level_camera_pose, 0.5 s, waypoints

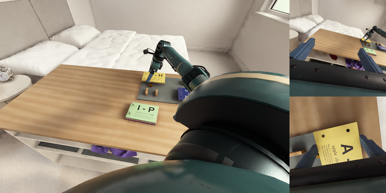R 30 453 674, -36 93 5, 16 1 99, 104. L -517 191 -90, 8 7 99, 100 1 -8, 110. Base. Head -45 44. Camera 502, 0 69 72, 100 0 0
R508613418464593505516501599104 L371548227508507599600501492110 B500500500 E500500

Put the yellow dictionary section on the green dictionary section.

R505604402464593505517501599094
